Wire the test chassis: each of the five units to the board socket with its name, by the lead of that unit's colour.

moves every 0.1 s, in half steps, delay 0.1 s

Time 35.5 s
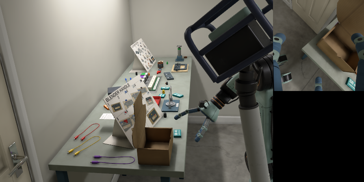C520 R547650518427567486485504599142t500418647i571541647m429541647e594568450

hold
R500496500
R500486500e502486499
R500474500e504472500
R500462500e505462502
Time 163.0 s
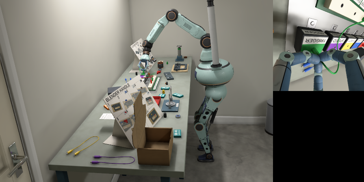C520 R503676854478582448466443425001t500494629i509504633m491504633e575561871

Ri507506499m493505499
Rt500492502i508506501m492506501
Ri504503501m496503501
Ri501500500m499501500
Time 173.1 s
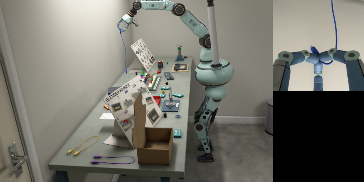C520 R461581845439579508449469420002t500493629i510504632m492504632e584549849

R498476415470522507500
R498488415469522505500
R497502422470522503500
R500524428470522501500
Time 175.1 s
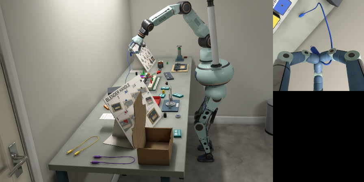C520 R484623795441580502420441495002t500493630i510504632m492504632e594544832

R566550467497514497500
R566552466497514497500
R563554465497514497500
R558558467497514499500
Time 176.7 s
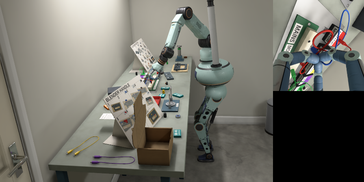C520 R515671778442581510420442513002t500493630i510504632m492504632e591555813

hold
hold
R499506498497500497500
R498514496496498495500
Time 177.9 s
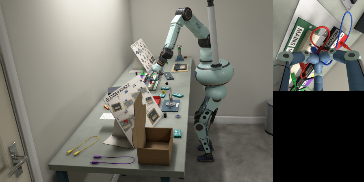C520 R514674778444583507419444513002t500493630i510504632m492504632e590556813

R494512505
R493510508
R493508508
R495508504
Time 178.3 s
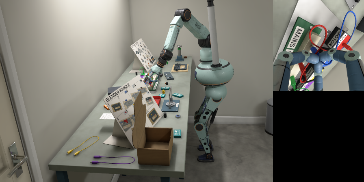C520 R513677779444583507418444513002t500493630i510504632m492504632e588558812

R500508500
hold
R500504500
hold
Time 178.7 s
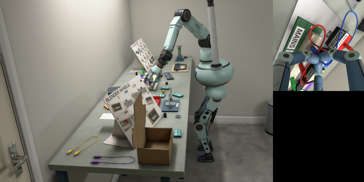C520 R513678779444582507419443514002t500493629i510504632m492504632e587558812

hold
R502506499t500504498i489495492m511494492
R503510501t500507496i485493488m515492488
R503514501t500508495i484493487m515492487
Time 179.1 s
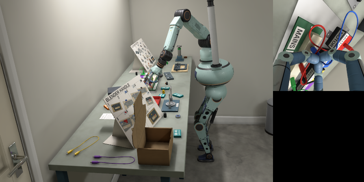C520 R513678779444582507419443513002t500493629i510504632m492504632e587559812

R501514502i484492487
R500516500t500507496m516491487
R500516500
R504514498
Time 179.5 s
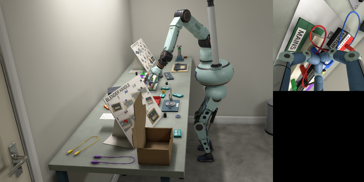C520 R513680779444582507419443514001t500495629i510505632m492505632e587559811

R505512498
R503512497
hold
hold
R500506500
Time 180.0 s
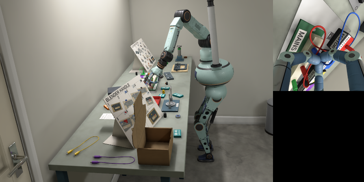C520 R513680778443582507419443514001t500495629i510505632m492506632e587560811

R501502502
R501498502
R500496500
hold
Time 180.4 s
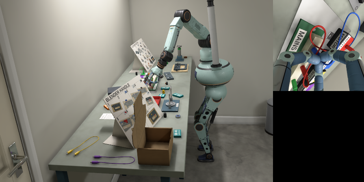C520 R513680779444582507419443513001t500495629i510505633m492505633e587559811

Ri483491486
Rt500503498i488495490m511494490
Rt500494501i498500496m501500496
Rt500488503i505505499m494504499
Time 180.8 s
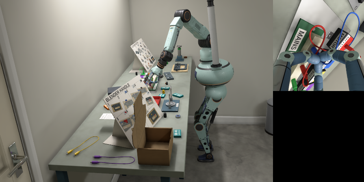C520 R513679779444583507419444514001t500494629i510504633m492504633e587559811

Ri506506500m492505500
Ri507506502m492506502
Ri504502501m496503501
R500500500i501500500
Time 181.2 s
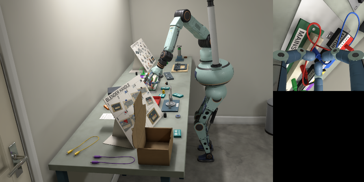C520 R514679779444583507419444513019t500483632i515509632m485509632e587559811

hold
Rm500499500
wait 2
R500486500t500497500i502502500m498501500
R500472500
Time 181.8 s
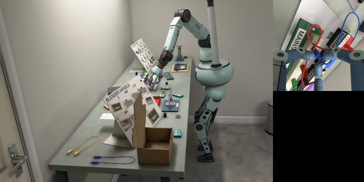C520 R513679779444583507419444513020t500482632i516509632m484509632e588558812

R501464502t500497500
R502460504m499501500
R500448509500502500500i501500500
R498436519497504499500
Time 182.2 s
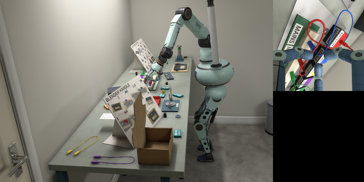C520 R514672779444582507419443514025t500479633i518511632m482510632e590555814

R496430544495508498500
R495432571492512497500
R494448588491516495500
R494462597491518495500
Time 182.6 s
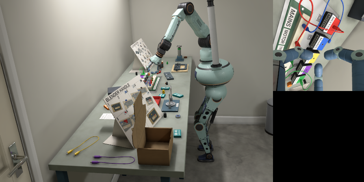C520 R513656790446584507419446522026t500479632i518511632m482510632e597543827

R492474603491520495500
R492482603491520495500
R494488606491520495500
R493490604492520497500
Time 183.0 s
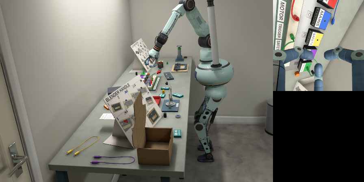C520 R512652810449586508421450535026t500479632i518511632m482510632e600539836

R491492605492520497500
R492494607493520494500
R492496607493520494500
R492496607495522494500
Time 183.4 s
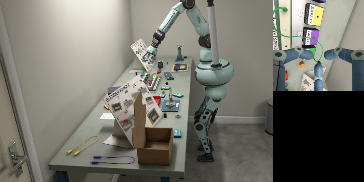C520 R511650833453588510426455550026t500479632i518511632m482510632e603537845

R492498607495522494500
R490500603495520494500
R490502603497520493500
R492504594498520495500
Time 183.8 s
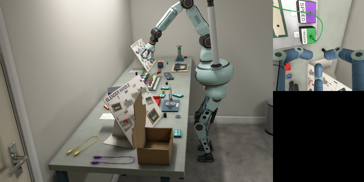C520 R510650859460591512434462564026t500479632i518511632m482510632e601537854

R494504573498516496500
R496502548500510496500
R497500523501506497500
hold
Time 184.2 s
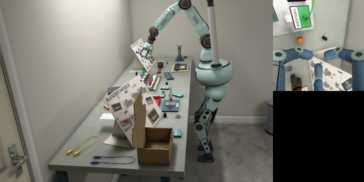C520 R509650873465592515439465571026t500479632i518511632m482510632e599538858

hold
R500502500
hold
R500500500 B499502500
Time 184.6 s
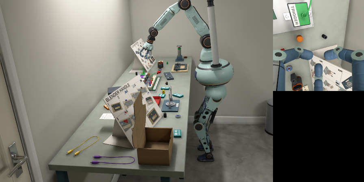C520 R509650873465592515440465572026t500479632i518511632m482510632e599538858

B498504500
B496507500
B495510500
B494514500
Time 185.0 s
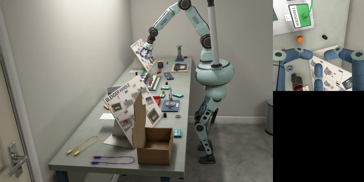C520 R509650871465592515440465572026t500479632i518511632m482510632e599538856

B492516500
B490519500
B489522500
B488524500
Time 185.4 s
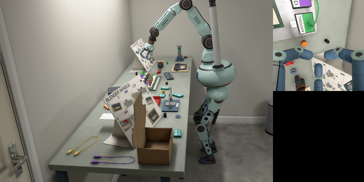C520 R511650864465592515440465572026t500479632i518511632m482510632e601538849

B487526501
B486529501
B485531500
B484533500
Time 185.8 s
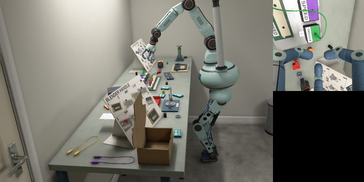C520 R514650850465592515440465572026t500479632i518511632m482510632e605538833

B483534500
B482536500
B482537500
B481538501
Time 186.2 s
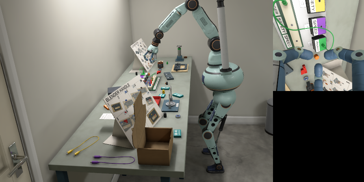C520 R519650833465592515440465572026t500479632i518511632m482510632e609538816

B481538501
B481539500
B480539500
B480539500
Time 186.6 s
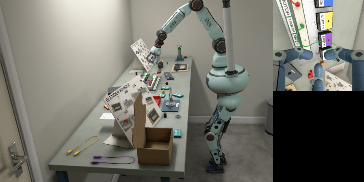C520 R523650815465592515439465572026t500479632i518511632m482510632e614538797

B481539500
B481540501
B481538501
B481538500
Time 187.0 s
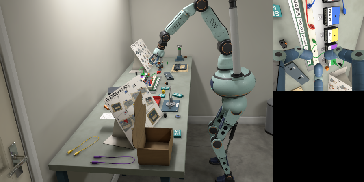C520 R527650799465592515439465571026t500479632i518511632m482510632e617538784

B482537500
B482536500
B483533500
B484532500
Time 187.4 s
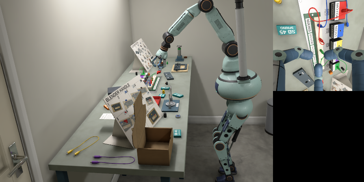C520 R532650781465592515439465571026t500479632i518511632m482510632e622538766

B485531501
B486529501
B487526500
B488523500
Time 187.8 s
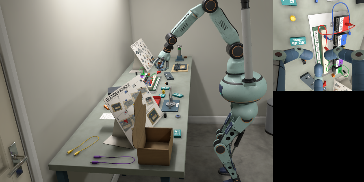C520 R536650765465592515439465571026t500479632i518511632m482510632e626538749

B490520500
B491518500
B492516500
B494513500
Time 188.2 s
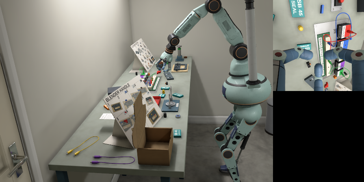C520 R538650756465592515439465571026t500479632i518511632m482510632e629538740

B496509500
B497506500
hold
B500502500
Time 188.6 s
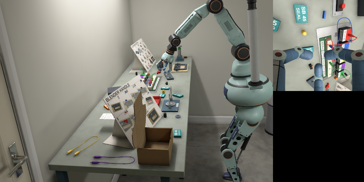C520 R539650752465592515439465571026t500479632i518511632m482510632e629538737

B504505500
B509510500
B515515500
B519520500
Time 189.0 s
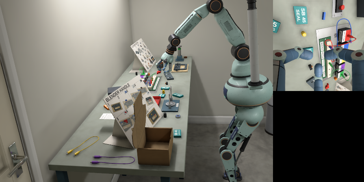C520 R536650750464592515439465571026t500479632i518511632m482510632e625538734

B523524501
B526528501
B530532500
B532534500
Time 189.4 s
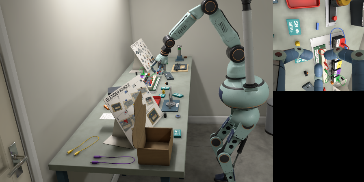C520 R526650742464592515439465571026t500479632i518511632m482510632e616538727

B534535500
B535536500
B535536500
B535537501
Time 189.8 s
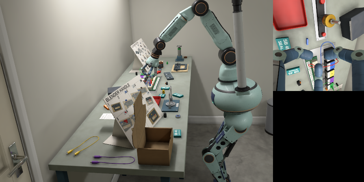C520 R508650730465592515439465571026t500479632i518511632m482510632e599538716

B533536501
B532534500
B530531500
B526527500
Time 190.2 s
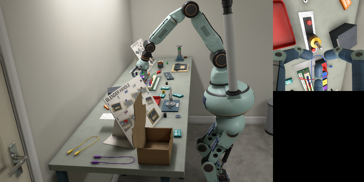C520 R490650718465592515439465571026t500479632i518511632m482510632e581538703

B523524500
B519520500
B515516500
B510511500
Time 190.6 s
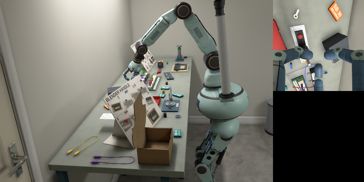C520 R477651709465592515439465571026t500479632i518511632m482510632e567538694

hold
hold
hold
hold
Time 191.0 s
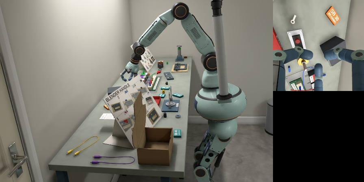C520 R475650707465592515439465571026t500479632i518511632m482510632e565539693

hold
hold
hold
R500500504
